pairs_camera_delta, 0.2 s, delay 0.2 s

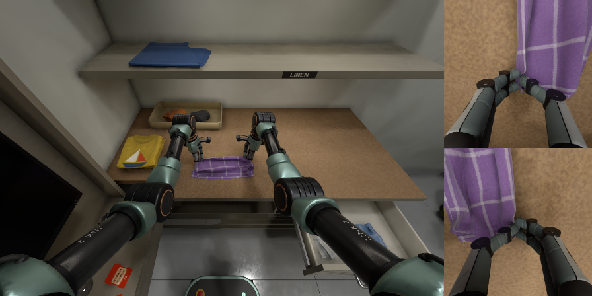R 127 38 831, -14 61 78, 1 -79 61, 0, tips 0 -8 145, 12 3 146, -12 3 146. L -111 46 823, 14 61 78, 1 79 -62, 0, tips 0 11 147, 12 -4 148, -12 -4 146. Base. Head 0 48. Camera 1465, 0 -67 -75

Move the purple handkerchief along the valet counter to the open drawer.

R: position x=-1 y=-9 z=-16 rotation rx=+1.1 ry=-0.4 rz=+0.3 thumb thumb_x=+0 thumb_y=+25 thumb_z=-15 index index_x=+0 index_y=-18 index_z=-10 middle middle_x=+0 middle_y=-18 middle_z=-10 | L: position x=-1 y=-9 z=-15 rotation rx=+1.5 ry=+0.1 rz=-0.6 thumb thumb_x=+0 thumb_y=-17 thumb_z=-8 index index_x=+0 index_y=+14 index_z=-6 middle middle_x=+0 middle_y=+10 middle_z=-5 | base forward=+0 left=+0 turn_left=+0.0
